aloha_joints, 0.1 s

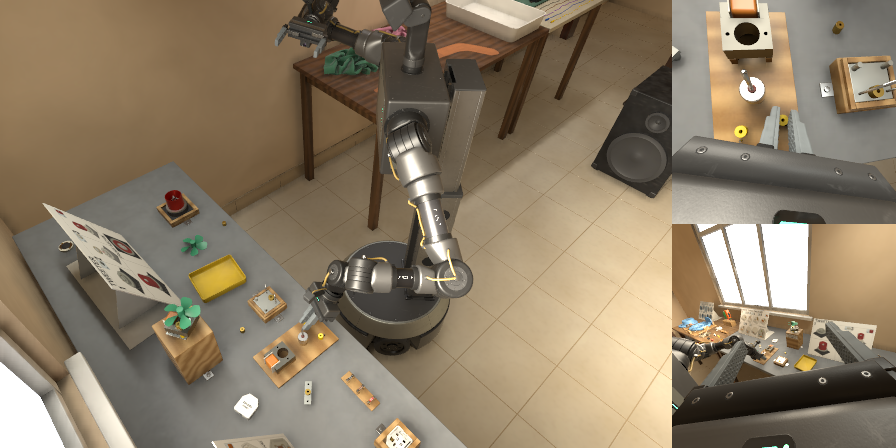R joints 89 36 -36 138 -53 -8 -61, 395 -19 570, 27 96 -7, 96 -25 14, 110. L joints -34 50 34 119 -60 -45 -81, 349 586 29, 51 25 -82, 43 -90 0, 13. Torso joints 748. Base. Camera 260 1286 1216, 1 -68 -73, -100 -2 1
[-0.591, 0.878, 0.588, 2.082, -1.048, -0.785, -1.415, 0.12, 1.549, 0.631, -0.623, 2.415, -0.932, -0.136, -1.063, 1.00, 0.748, 0.000, 0.000, 0.000]

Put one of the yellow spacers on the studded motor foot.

[-0.610, 0.980, 0.627, 2.151, -1.156, -0.747, -1.235, 0.00, 1.547, 0.632, -0.622, 2.415, -0.932, -0.135, -1.065, 1.00, 0.748, 0.000, 0.000, 0.000]
